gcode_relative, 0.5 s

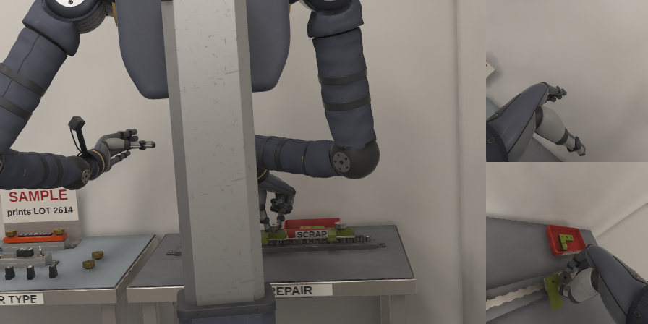R 413 -133 63, 1 1 -100, 62 -78 0, 12, tips 14 28 124, 15 64 125, 7 45 63, -10 43 56, -22 42 51. L 457 159 277, 39 -92 6, -91 -40 -11, 96, tips 15 12 123, 21 -106 124, 4 -106 125, -13 -107 122, -28 -104 102. Camera -1419 21 527, 98 -5 -17, -6 -100 -6

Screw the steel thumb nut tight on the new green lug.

T1 G91 G1 X-0.4 Y0.0 Z0.1 A0.1 B0.4 C-0.5 S19.1
T1 M100 (thumb) 0.5 -6.7 0.1
T1 M100 (index) -0.1 8.3 0.6
T2 G91 G1 X0.0 Y0.1 Z0.0
